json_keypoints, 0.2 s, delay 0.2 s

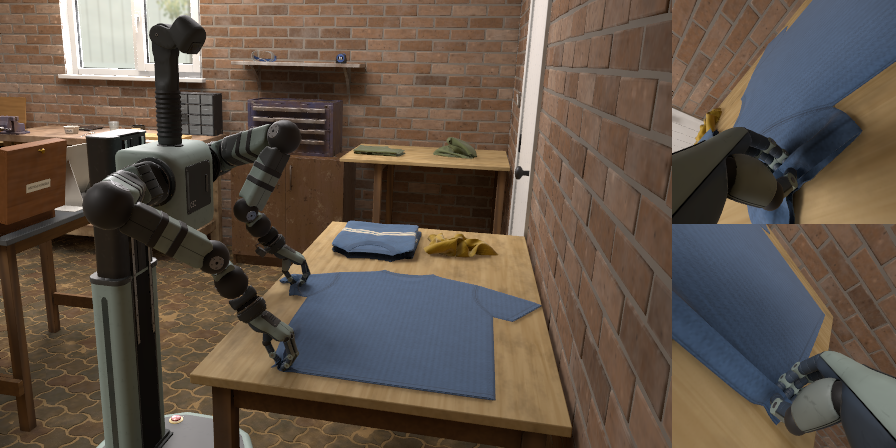R 468 -342 811, 1 0 -100, 100 2 1, 1, tips 14 39 99, 17 51 103, 3 54 103, -10 56 102. L 362 119 811, 3 2 -100, -93 -36 -3, 1, tips 15 -40 98, 18 -52 103, 3 -55 103, -10 -58 102. Base. Camera 849 -1475 1438, -22 94 -26, 97 23 2
{"right": {"points": [466.3, -342.2, 931.5, 457.1, -342.5, 811.3, 478.5, -342.2, 811.6], "thumb": [14.0, 38.5, 98.7], "index": [17.2, 51.2, 103.2], "middle": [3.4, 53.9, 103.0], "ring": [-10.1, 55.8, 102.2]}, "left": {"points": [358.2, 117.5, 930.9, 351.8, 115.7, 810.7, 371.4, 123.3, 811.3], "thumb": [14.8, -39.9, 98.0], "index": [17.5, -52.0, 103.1], "middle": [3.5, -55.0, 103.1], "ring": [-10.1, -57.9, 102.1]}, "base": [0.0, 0.0, 0.000]}

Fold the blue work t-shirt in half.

{"right": {"points": [468.1, -343.2, 928.5, 459.3, -343.5, 808.4, 479.3, -343.2, 808.6], "thumb": [14.0, 38.4, 100.5], "index": [17.0, 47.1, 103.2], "middle": [3.4, 50.2, 103.1], "ring": [-10.1, 49.6, 102.2]}, "left": {"points": [360.9, 118.8, 929.1, 355.1, 117.1, 808.8, 373.7, 124.4, 809.5], "thumb": [13.8, -36.3, 101.3], "index": [17.1, -47.8, 103.1], "middle": [3.6, -51.2, 104.0], "ring": [-10.1, -50.5, 102.1]}, "base": [-0.1, 0.0, 0.000]}
